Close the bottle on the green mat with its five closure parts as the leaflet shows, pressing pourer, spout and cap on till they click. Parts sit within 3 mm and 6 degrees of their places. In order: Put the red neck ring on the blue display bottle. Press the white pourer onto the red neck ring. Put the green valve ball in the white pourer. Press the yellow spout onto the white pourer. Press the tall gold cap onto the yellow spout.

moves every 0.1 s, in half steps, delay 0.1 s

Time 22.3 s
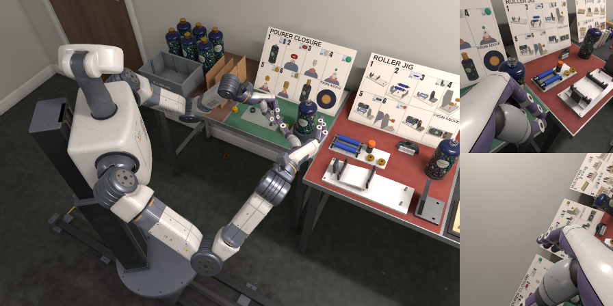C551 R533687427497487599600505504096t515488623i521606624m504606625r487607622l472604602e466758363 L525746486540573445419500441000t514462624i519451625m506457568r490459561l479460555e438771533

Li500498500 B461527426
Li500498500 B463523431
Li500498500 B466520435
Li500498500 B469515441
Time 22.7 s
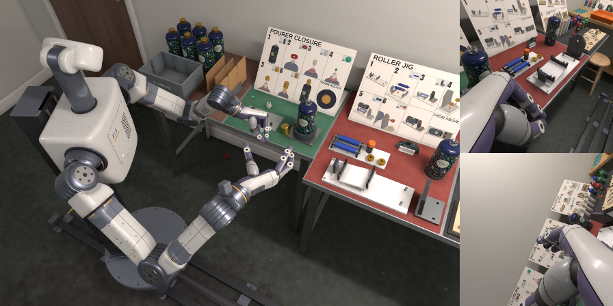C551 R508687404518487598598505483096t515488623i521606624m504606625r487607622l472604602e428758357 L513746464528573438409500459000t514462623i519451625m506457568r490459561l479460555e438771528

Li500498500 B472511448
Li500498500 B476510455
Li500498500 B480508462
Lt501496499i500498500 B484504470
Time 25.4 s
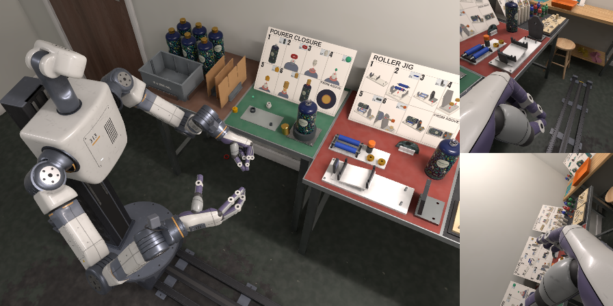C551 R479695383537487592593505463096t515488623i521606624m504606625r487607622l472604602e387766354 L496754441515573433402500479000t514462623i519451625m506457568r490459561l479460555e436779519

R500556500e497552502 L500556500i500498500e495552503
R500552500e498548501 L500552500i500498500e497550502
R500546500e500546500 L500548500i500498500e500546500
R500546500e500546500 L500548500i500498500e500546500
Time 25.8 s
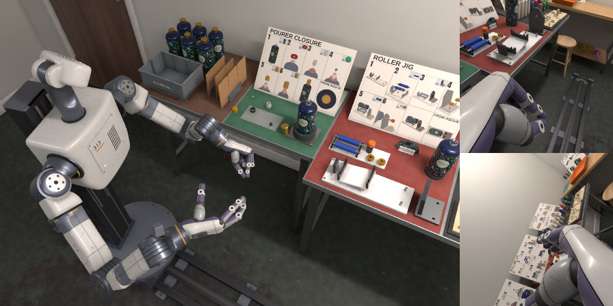C551 R479706383537487592593505463096t515488623i521606624m504606625r487607622l472604602e386776354 L496765441515573433402500479000t514462623i519451625m506457568r490459561l479460555e435789519

R502548499e500546500 L500548500i500498500e500546500
R502546499e500546500 L500544500i500498500e502546499
R500546500e500546500 L500544500i500498500e502546499
R500546500e500546500 L500546500i500498500e499546498
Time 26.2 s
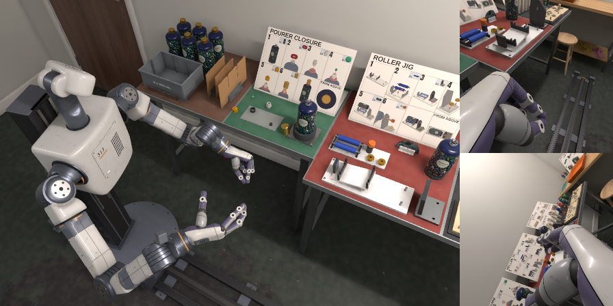C551 R479715383537487592593505463096t515488623i521606624m504606625r487607622l472604602e386785354 L496774441515573433402500479000t514462623i519451625m506457568r490459561l479460555e435798519

R500546500e500546500 L500548500i500498500e500546500
R500546500e500546500 L500548500i500498500e500546500
R500546500e500546500 L500546500i500498500e500546500
R500546500e500546500 L500544500i500498500e500546500
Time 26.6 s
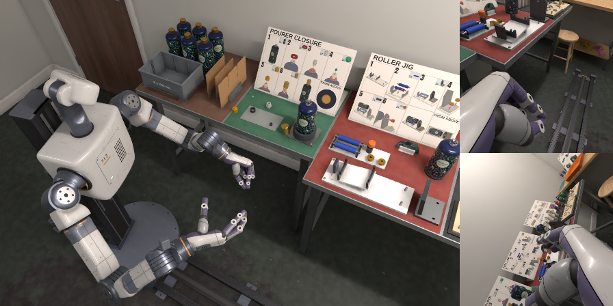C551 R479724383537487592593505463096t515488623i521606624m504606625r487607622l472604602e386794354 L496783441515573433402500479000t514462623i519451625m506457568r490459561l479460555e435807519

R500544500e502544499 L500542500i500498500e502544499
R500546500e500546500 L500546500i500498500e500546500
R500546500e500546500 L500548500i500498500e500546500
R500546500e500546500 L500548500i500498500e500546500
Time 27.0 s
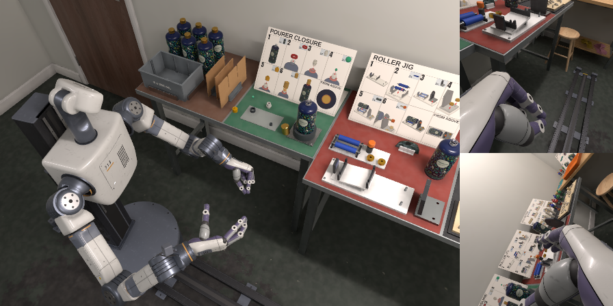C551 R479733383537487592593505463096t515488623i521606624m504606625r487607622l472604602e386803354 L496792441515573433402500479000t514462623i519451625m506457568r490459561l479460555e435816519

R500544500e500544500 L500544500i500498500e502544499
R500544500e500544500 L500544500i500498500e502544499
R500546500e500546500 L500546500i500498500e500546500
R500546500e500546500 L500546500i500498500e500546500
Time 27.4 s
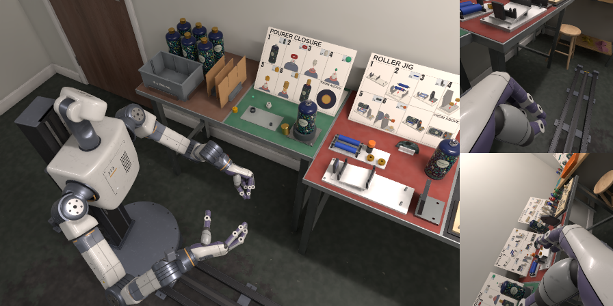C551 R479742383537487592593505463096t515488623i521606624m504606625r487607622l472604602e386812354 L496801441515573433402500479000t514462623i519451625m506457568r490459561l479460555e435825519

R500546500e500546500 L500546500i500498500e500546500
R500546500e500546500 L500546500i500498500e500546500
R500544500e500546500 L500544500i500498500e502546499
R500546500e500546500 L500546500i500498500e500546500
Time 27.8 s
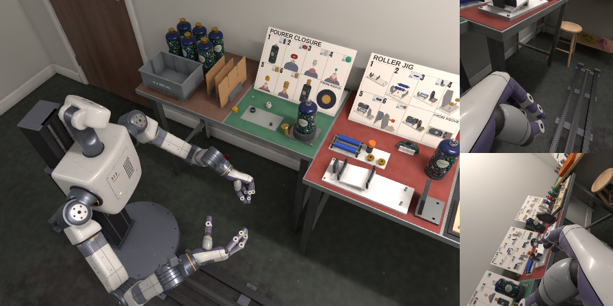C551 R479751383537487592593505463096t515488623i521606624m504606625r487607622l472604602e386821354 L496810441515573433402500479000t514462623i519451625m506457568r490459561l479460555e435834519

R500546500e500546500 L500546500i500498500e500546500
R500548500e498548501 L500548500i500498500e498546501
R500544500e500546500 L500544500i500498500e500546500
R500544500e502544499 L500544500i500498500e502544499
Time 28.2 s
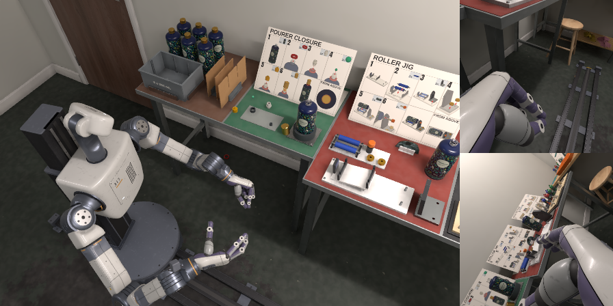C551 R479760383537487592593505463096t515488623i521606624m504606625r487607622l472604602e386830354 L496819441515573433402500479000t514462623i519451625m506457568r490459561l479460555e435843519

R500544500e500546500 L500544500i500498500e502546499
R500548500e500548500 L500548500i500498500e500548500
R500548500e500548500 L500548500i500498500e500548500
R500546500e500546500 L500546500i500498500e500548500
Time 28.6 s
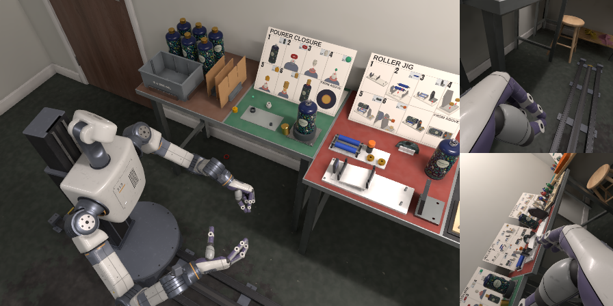C551 R479769383537487592593505463096t515488623i521606624m504606625r487607622l472604602e386839354 L496828441515573433402500479000t514462623i519451625m506457568r490459561l479460555e435852519

R500548500e500546500 L500548500i500498500e500548500
R500546500e500546500 L500546500i500498500e500546500
R500546500e500546500 L500546500i500498500e500546500
R500540500e502542499 L500540500i500498500e503542498
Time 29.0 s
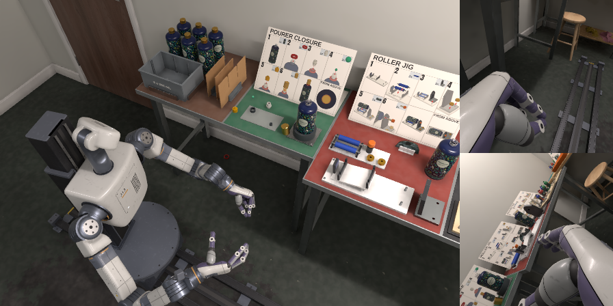C551 R479778383537487592593505463096t515488623i521606624m504606625r487607622l472604602e386849354 L496837441515573433402500479000t514462623i519451625m506457568r490459561l479460555e435861519

R500534500e506540499 L500534500i500498500e505540497
R500528500e506532499 L500528500i500498500e507534496
R500520500e502522499 L500520500i500498500e503524498
R498512501e500512500 L500512500i500498500e500512500
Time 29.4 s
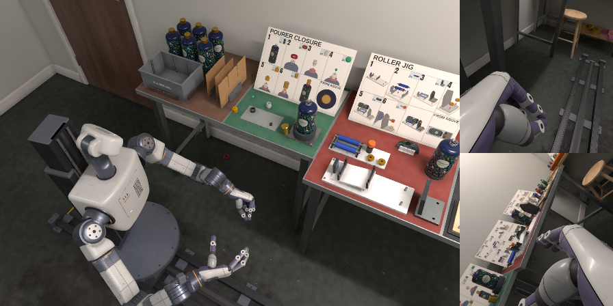C551 R479785383537487592593505463096t515488623i521606624m504606625r487607622l472604602e387856354 L496844441514573433402500479000t514462623i519451625m506457568r490459561l479460555e436869519

Li500498500
R500504500 Li500498500
Li500498500
Li500498500
